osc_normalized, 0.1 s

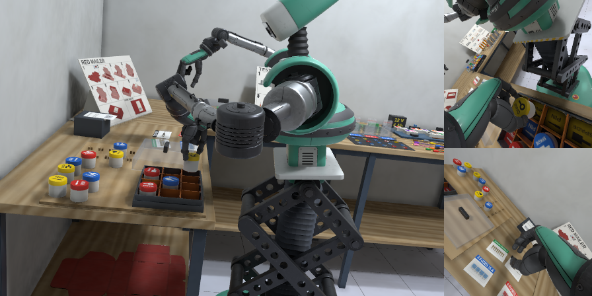R 416 -341 1045, 1 0 -100, 91 41 1, 16, tips 15 31 124, 24 62 125, 6 62 125, -10 40 66, -22 39 59. L 314 129 919, 1 -1 -100, 50 87 0, 25, tips 15 -19 124, 15 -73 125, 7 -44 63, -10 -42 56, -22 -42 51. Camera 169 1317 1298, 5 -96 -28, -99 -9 13

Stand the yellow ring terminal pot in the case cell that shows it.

[0.000, 0.000, 0.000, 0.000, 0.000, 0.000, 0.66, 0.000, 0.000, 0.000, 0.000, 0.000, 0.000, 0.000, 0.000, 0.000, 0.000, 0.000, 0.000, 0.000, 0.000, 0.000, -0.007, 0.000, -0.013, 0.000, 0.000, 0.000, 0.79, 0.000, 0.000, 0.000, 0.000, 0.000, 0.000, 0.000, 0.000, 0.000, 0.000, 0.000, 0.000, 0.000, 0.000, 0.000]
